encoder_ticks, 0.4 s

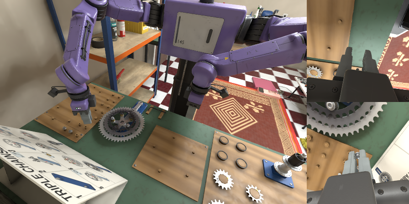R joints 105 35 48 76 -49 -72 -76, 591 -280 94, 1 0 -100, 80 60 1, 9. L joints 113 35 54 125 -66 -71 13, 373 87 127, 0 0 -100, -100 -1 0, 24. Torso joints 817. Base. Camera 840 99 546, -70 -28 -65, -43 90 8
3243,2449,2592,2916,1493,1223,1187,9,3336,2445,2665,3469,1298,1236,2200,24,817,0,0,2048

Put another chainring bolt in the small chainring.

3225,2505,2680,3122,1368,1188,718,0,3336,2445,2665,3469,1296,1237,2200,24,818,0,0,2048
